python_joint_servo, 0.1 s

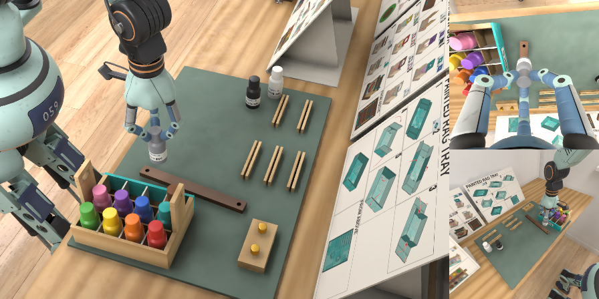R joints 18 17 120 6 36 -75, 378 -125 150, 1 1 -100, 61 79 2, 20, tips 0 -18 146, 16 9 145, -16 9 146. Torso joints 270. Base. Camera 676 -772 821, -17 68 -72, 97 26 2
arm.servo_j([0.318, 0.290, 2.090, 0.103, 0.622, -1.312])
arm.gripper.move(0.020)
arm.move_thumb(0.000, -0.018, 0.146)
arm.move_index(0.016, 0.009, 0.145)
arm.move_middle(-0.016, 0.009, 0.146)
torso.move(0.270)
base.move(0.000, 0.000, 0.000)

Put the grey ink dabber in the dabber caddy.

arm.servo_j([0.431, 0.303, 2.077, 0.115, 0.629, -1.433])
arm.gripper.move(0.006)
arm.move_thumb(0.000, -0.008, 0.141)
arm.move_index(0.002, 0.001, 0.138)
arm.move_middle(-0.002, 0.000, 0.138)
